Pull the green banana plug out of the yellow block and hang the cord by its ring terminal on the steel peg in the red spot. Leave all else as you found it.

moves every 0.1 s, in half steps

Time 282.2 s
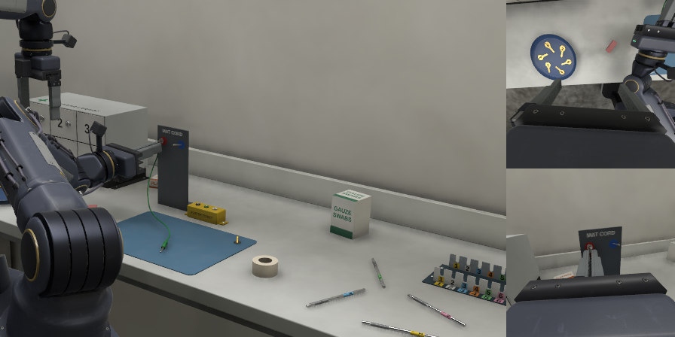C516 R450606662569488571572500430003e400573553 L386588652500600500574500432110e354519581

hold
hold
hold
hold
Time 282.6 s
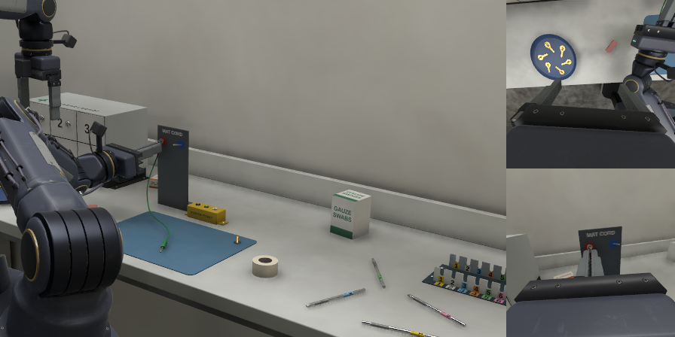C516 R450606662569488571572500430003e400573553 L386588652500600500574500432110e354519581

hold
hold
hold
R501498498501500498540
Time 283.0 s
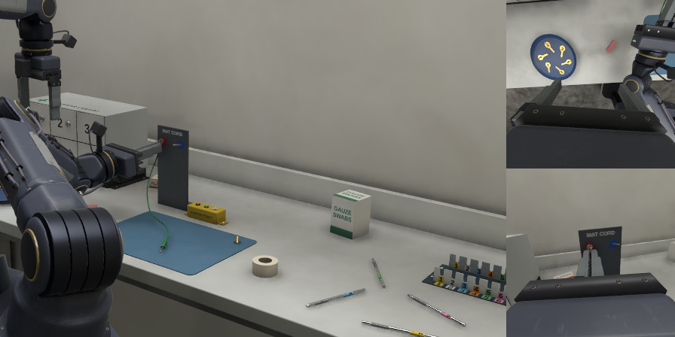C516 R450606662569488571572500430003e400573553 L386588652500600500574500432110e354519581

R501498498501500498540
R501498496500500500540
R500496497502500501540
R500498497502500501534
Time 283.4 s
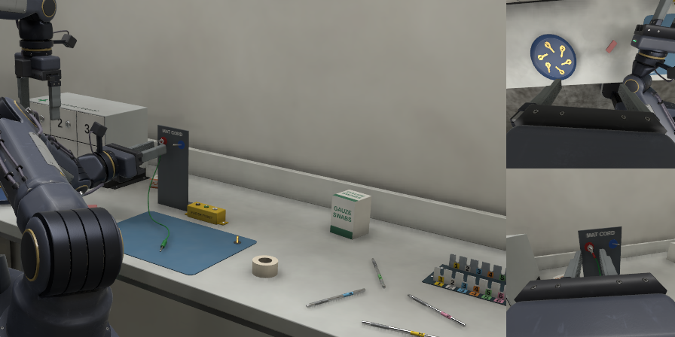C516 R450606662569487571572500430040e400574553 L386588652500600500574500432110e354519581

R500500497500500500500
hold
hold
hold
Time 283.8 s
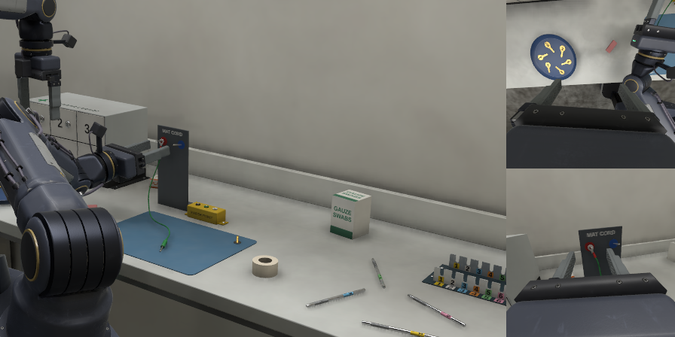C516 R450606662569487571572500430059e400574553 L386588652500600500574500432110e354519581

hold
R498496493
R491494485e485500490
R482492478
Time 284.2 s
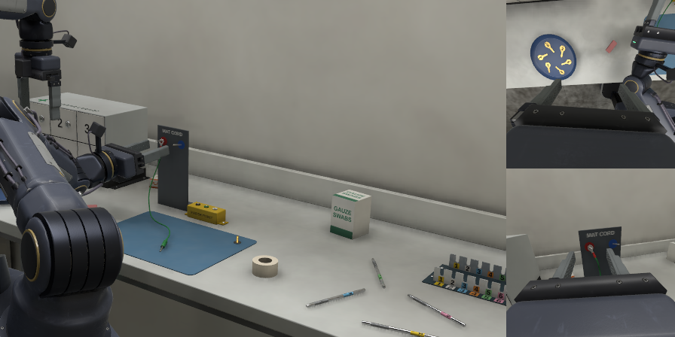C516 R449606661569487571572500430059e399573552 L386588652500600500574500432110e354519581

R471488466
R467480455
R463472447
R466472449
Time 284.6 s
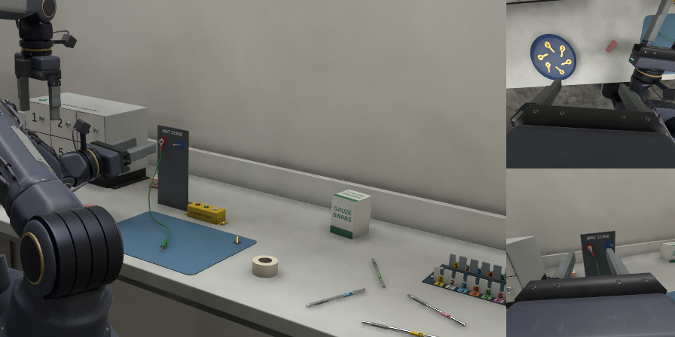C516 R442602653569487571572500430059e392568545 L386588652500600500574500432110e354519581

R473476457
R480482468
R491488482
R498494493
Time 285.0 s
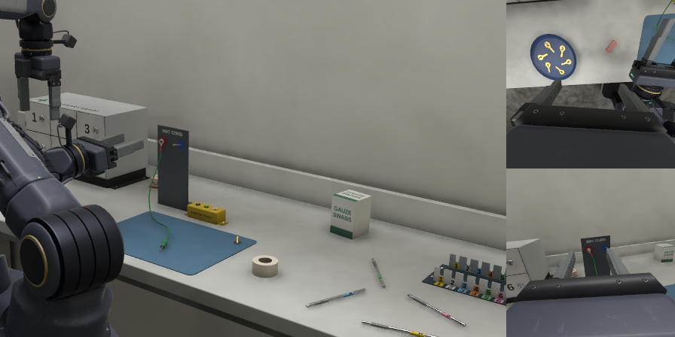C516 R438599646569487571572500430059e389563539 L386588652500600500574500432110e354519581

hold
hold
hold
hold
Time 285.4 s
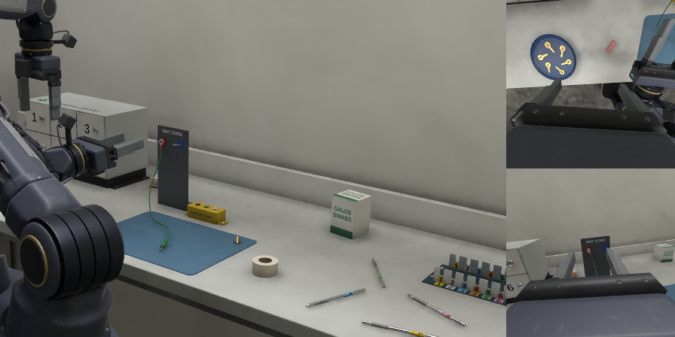C516 R438599646569487571572500430059e389563539 L386588652500600500574500432110e354519581

hold
hold
hold
hold
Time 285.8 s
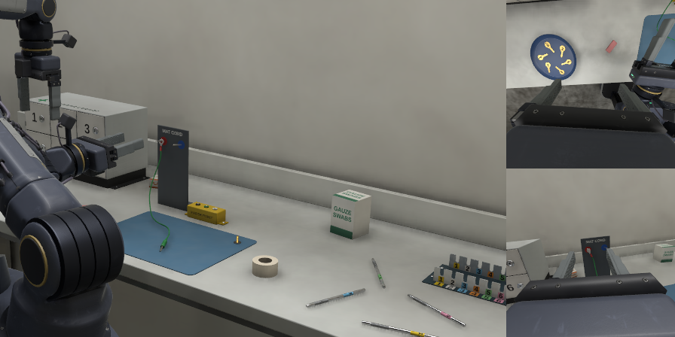C516 R438599646569487571572500430059e389563540 L386588652500600500574500432110e354519581

hold
hold
hold
hold
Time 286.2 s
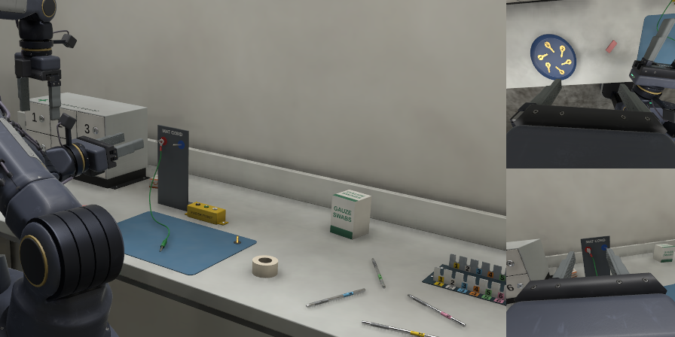C516 R438599646569487571572500430059e389563540 L386588652500600500574500432110e354519581

hold
hold
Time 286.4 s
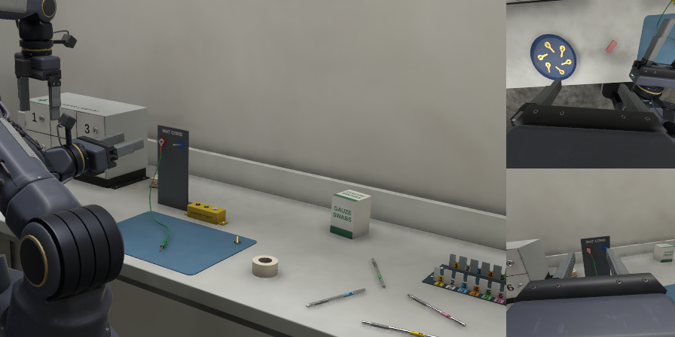C516 R438599646569487571572500430059e389563540 L386588652500600500574500432110e354519581

hold
hold
hold
hold
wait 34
done
